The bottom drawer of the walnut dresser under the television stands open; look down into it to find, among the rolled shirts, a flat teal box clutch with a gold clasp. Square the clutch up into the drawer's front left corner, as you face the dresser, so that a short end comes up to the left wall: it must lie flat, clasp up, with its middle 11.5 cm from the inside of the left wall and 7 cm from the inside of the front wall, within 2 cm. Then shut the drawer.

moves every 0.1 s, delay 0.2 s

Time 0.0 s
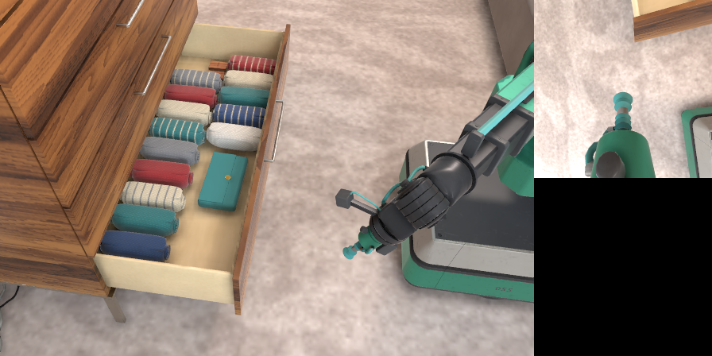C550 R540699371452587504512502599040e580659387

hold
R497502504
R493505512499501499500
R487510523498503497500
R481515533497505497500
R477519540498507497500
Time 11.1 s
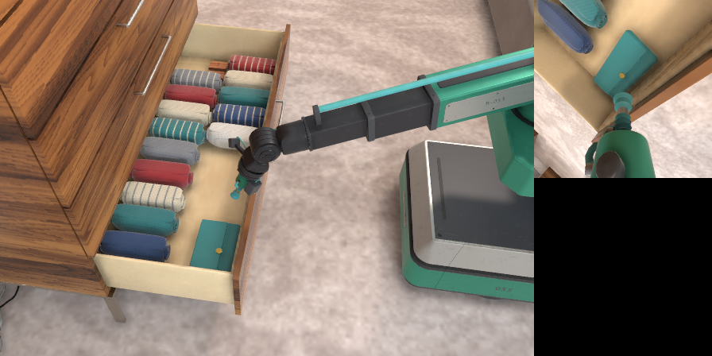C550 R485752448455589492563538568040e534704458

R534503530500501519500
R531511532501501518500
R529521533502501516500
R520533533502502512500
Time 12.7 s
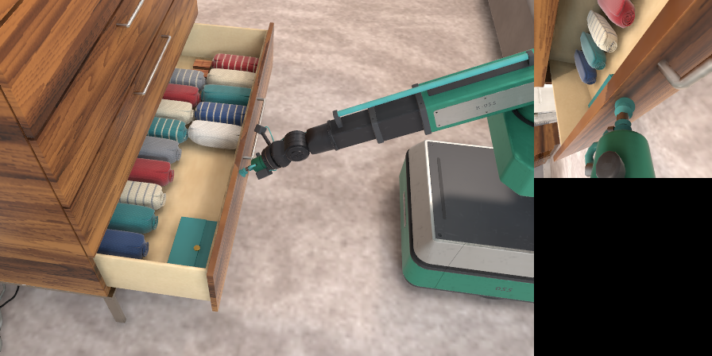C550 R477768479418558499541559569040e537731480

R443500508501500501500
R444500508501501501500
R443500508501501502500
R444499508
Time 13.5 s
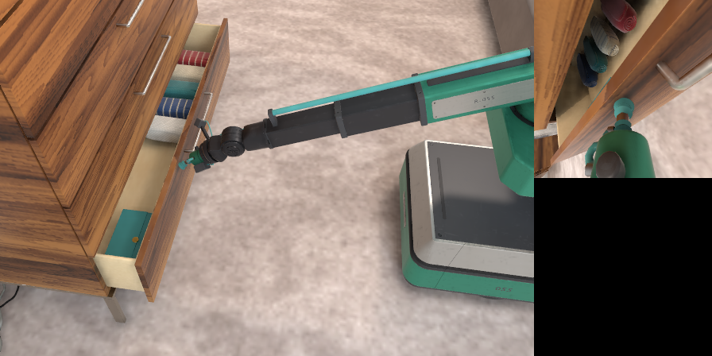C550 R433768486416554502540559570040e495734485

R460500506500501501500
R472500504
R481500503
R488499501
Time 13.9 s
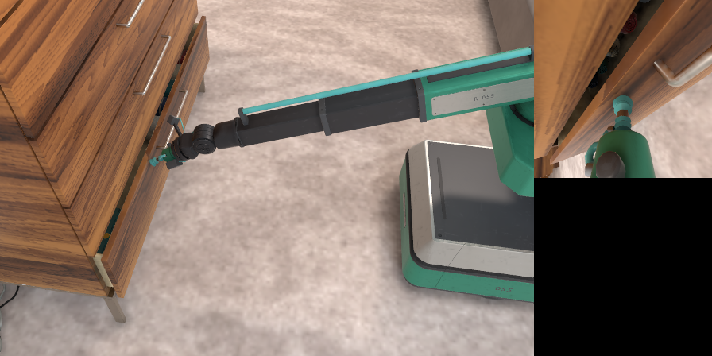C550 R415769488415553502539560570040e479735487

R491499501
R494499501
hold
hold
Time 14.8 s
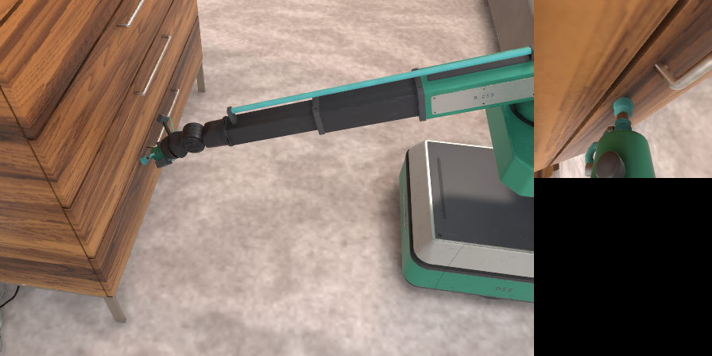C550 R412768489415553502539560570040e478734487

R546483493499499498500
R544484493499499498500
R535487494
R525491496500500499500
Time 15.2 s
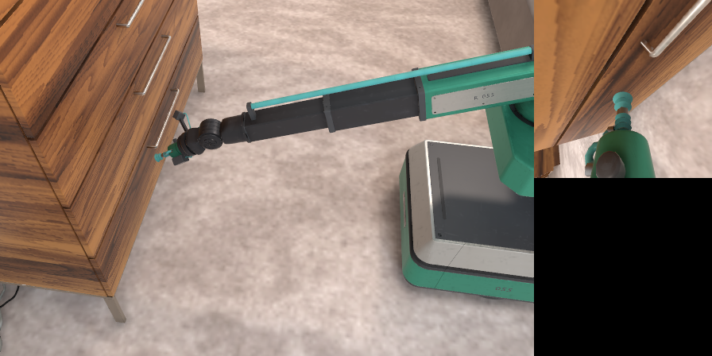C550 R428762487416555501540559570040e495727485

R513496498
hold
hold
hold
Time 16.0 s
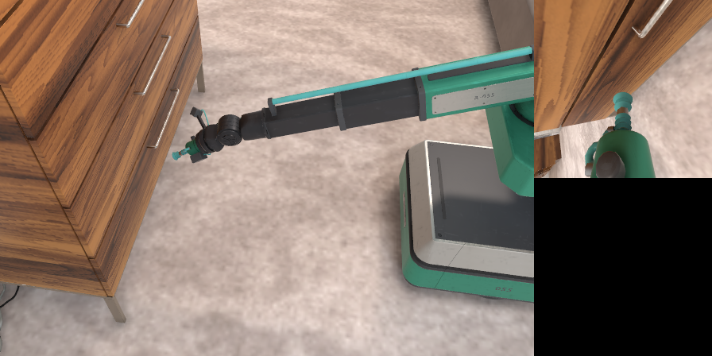C550 R437758485417556501541559570040e501724484

hold
hold
hold
hold
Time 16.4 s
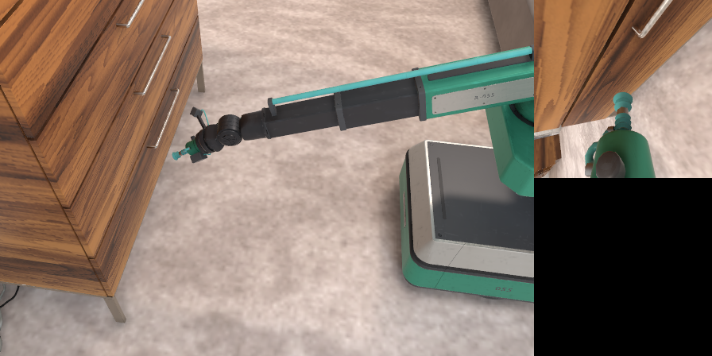C550 R437758485417556501541559570040e501724484

done
